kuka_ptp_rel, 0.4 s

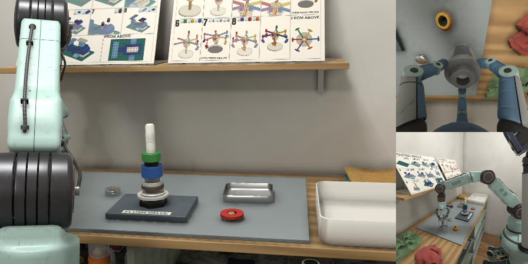R joints -33 31 69 -6 70 -32, 487 311 140, -1 0 -100, 40 91 0, 62, tips 0 -38 145, 34 20 146, -34 20 146. Torso joints 171. Base. Camera -663 -463 450, 94 29 -20, 29 -96 -3

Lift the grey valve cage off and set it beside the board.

PTP_REL {A1 0.05, A2 0.86, A3 0.98, A4 -0.08, A5 -1.82, A6 0.16}
GRIP(47.4)
